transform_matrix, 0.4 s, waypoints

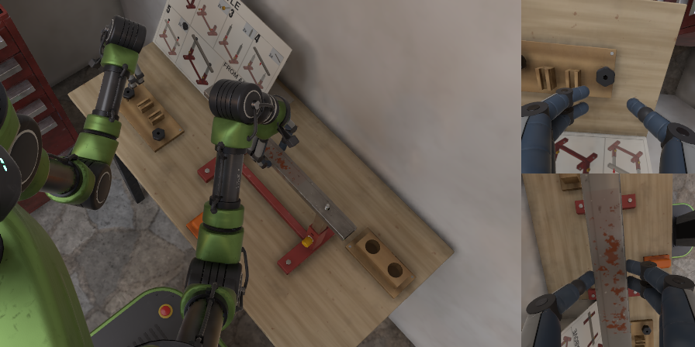R 530 85 256, 0 -20 -98, -100 0 0, 34, tips 0 -23 145, 12 28 146, -12 28 146. L 436 564 99, 0 0 -100, 0 100 0, 47, tips 0 32 145, 12 -32 146, -12 -32 146. Base. Camera 143 -264 1270, 30 29 -91, 76 -65 4
right matrix: -0.002 -1.000 -0.002 0.530 -0.980 0.002 -0.197 0.085 0.197 0.001 -0.980 0.256; gripper: 0.034; thumb: 0.000 -0.023 0.145; index: 0.012 0.028 0.146; middle: -0.012 0.028 0.146
left matrix: -1.000 -0.001 0.001 0.436 -0.001 1.000 0.001 0.564 -0.001 0.001 -1.000 0.099; gripper: 0.047; thumb: 0.000 0.032 0.145; index: 0.012 -0.032 0.146; middle: -0.012 -0.032 0.146
base: 0.000 0.000 0.000

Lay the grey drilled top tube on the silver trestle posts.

right matrix: -0.003 -1.000 0.001 0.530 -0.980 0.003 -0.199 0.085 0.199 -0.001 -0.980 0.256; gripper: 0.019; thumb: 0.000 0.003 0.134; index: 0.012 0.003 0.137; middle: -0.012 0.004 0.138
left matrix: -1.000 -0.001 0.000 0.421 -0.001 1.000 0.001 0.559 0.000 0.001 -1.000 0.034; gripper: 0.048; thumb: 0.000 0.033 0.145
